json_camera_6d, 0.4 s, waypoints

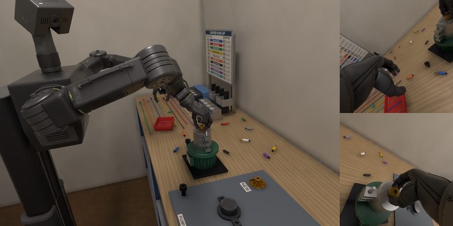R 133 55 944, 9 92 37, 96 1 -27, 23, tips 11 22 104, 20 57 105, 5 57 105, -8 34 54, -18 33 49. L -40 -68 1159, 9 92 37, -97 17 -17, 38, tips 12 -14 104, 20 -65 106, 6 -65 106, -9 -34 55, -18 -33 50. Base. Camera 604, -9 -92 -37
{"right": {"position": [0.133, 0.055, 0.944], "rotation": [0.256, -0.383, 0.888, 0.962, 0.011, -0.272], "gripper": 0.023, "thumb": [0.011, 0.022, 0.104], "index": [0.020, 0.057, 0.105], "middle": [0.005, 0.057, 0.105], "ring": [-0.008, 0.034, 0.054], "little": [-0.018, 0.033, 0.049]}, "left": {"position": [-0.040, -0.068, 1.159], "rotation": [0.220, 0.342, -0.913, -0.971, 0.167, -0.172], "gripper": 0.038, "thumb": [0.012, -0.014, 0.104], "index": [0.020, -0.065, 0.106], "middle": [0.006, -0.065, 0.106], "ring": [-0.009, -0.034, 0.055], "little": [-0.018, -0.033, 0.050]}, "base": [0.000, 0.000, 0.000]}

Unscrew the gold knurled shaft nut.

{"right": {"position": [0.133, 0.056, 0.943], "rotation": [-0.627, -0.237, 0.742, 0.774, -0.295, 0.560], "gripper": 0.006, "thumb": [0.014, 0.039, 0.099], "index": [0.019, 0.050, 0.103], "middle": [0.005, 0.049, 0.102], "ring": [-0.008, 0.034, 0.051], "little": [-0.017, 0.033, 0.047]}, "left": {"position": [-0.039, -0.067, 1.157], "rotation": [0.220, 0.343, -0.913, -0.971, 0.166, -0.172], "gripper": 0.038, "thumb": [0.012, -0.014, 0.104], "index": [0.020, -0.065, 0.106], "middle": [0.006, -0.065, 0.106], "ring": [-0.009, -0.034, 0.055], "little": [-0.018, -0.033, 0.049]}, "base": [0.000, 0.000, 0.000]}
